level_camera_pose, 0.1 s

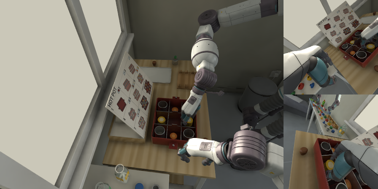R 190 858 562, -2 100 -2, -75 -3 -66, 24, tips 22 27 153, 23 88 155, 9 54 84. L 156 715 282, 0 100 0, 91 0 -42, 44, tips 21 -26 153, 30 -90 155, 6 -90 154. Base. Camera 928, -6 74 67, 100 9 0
R547715390498600498425497434024t500500500i500500500m500500500 L539679320500600500591500458044t500500500i500500500m500500500 B500500500

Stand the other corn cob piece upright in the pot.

R547715390497600497425496434024t500499500i500500499m500500499 L539679321500600500591500458044
